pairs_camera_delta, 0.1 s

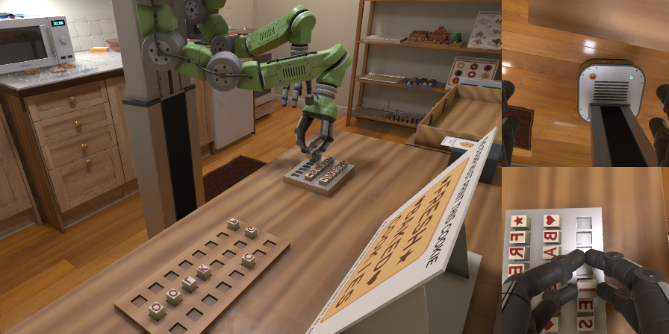R 163 -51 996, -27 96 7, -80 -27 54, 0, tips 18 -6 146, 18 7 146, -18 18 147, -18 -15 146. L 164 -245 1253, 2 89 46, -46 41 -78, 126, tips 18 74 147, 18 -74 147, -18 -74 147, -18 74 147. Base. Camera 486, -2 -89 -46

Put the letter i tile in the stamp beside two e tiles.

R: position x=+1 y=+5 z=+2 thumb thumb_x=+0 thumb_y=+2 thumb_z=-1 index index_x=+0 index_y=-3 index_z=-1 middle middle_x=+0 middle_y=-4 middle_z=-1 ring ring_x=+0 ring_y=+5 ring_z=-1 | L: position x=+0 y=+0 z=+0 rotation rx=+0.0 ry=+0.0 rz=-0.1 | base forward=+0 left=+0 turn_left=+0.0
